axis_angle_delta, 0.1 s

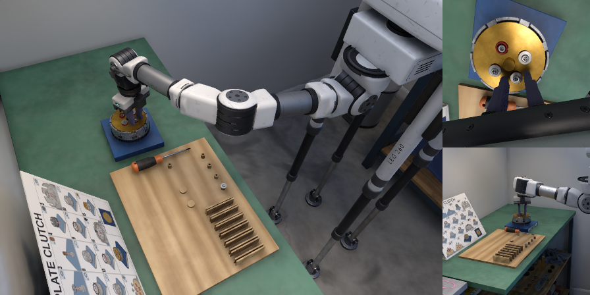R 751 -367 106, 0 0 -100, -89 -47 1, 26. Base. Camera 932 410 933, -35 -52 -78, -87 49 7

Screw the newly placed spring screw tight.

position: -0.3 -0.1 -0.1; rotation: 0.00 0.00 1.00 29.0
base: 0.0 0.0 0.0
